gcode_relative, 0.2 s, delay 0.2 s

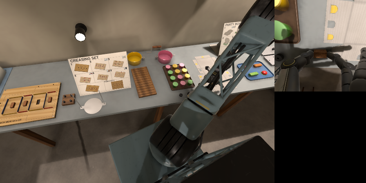R 342 -607 32, 0 -3 -100, -25 -97 3, 40, tips 0 -33 176, 30 124 158, 0 30 178, -30 124 157. Base. Head -25 56. Camera 4 173 923, 50 -23 -83, -42 -91 0

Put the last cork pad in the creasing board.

G91 G1 X0.0 Y-0.2 Z6.7 A0.0 B0.0 C0.0 S22.7
M100 (thumb) 0.0 1.6 0.1
M100 (index) 0.0 -6.1 4.3
M100 (middle) 0.0 -1.8 -0.5
M100 (ring) 0.0 -5.8 4.2
